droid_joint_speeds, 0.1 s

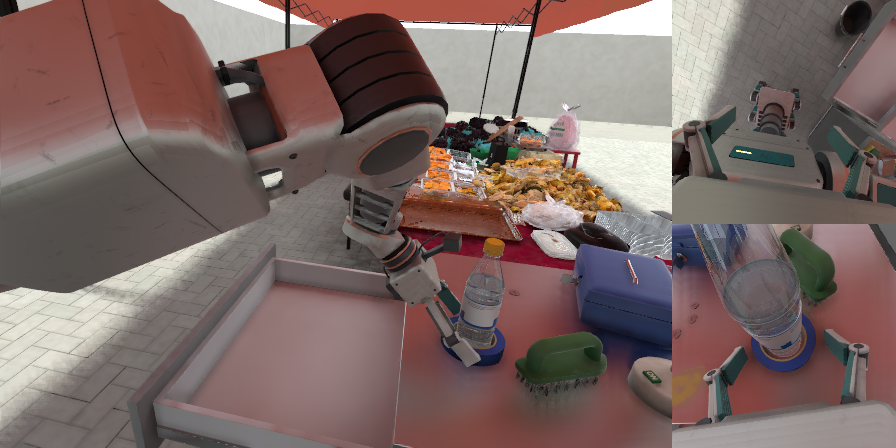R joints -19 112 -20 91 -134 75 101, 357 -868 168, -14 -66 -74, -98 20 0, 126. L joints 147 4 -87 74 -89 137 -151, 342 -26 618, 0 0 -100, 0 -100 0, 144. Torso joints 271. Camera -169 -579 592, 92 -9 -38, -8 -100 5

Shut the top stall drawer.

[0.00, 0.18, 0.25, 0.43, 0.11, 0.31, 0.14, 0.12, 0.00, -0.01, 0.00, -0.01, 0.00, 0.00, 0.00, 0.00, 0.000]
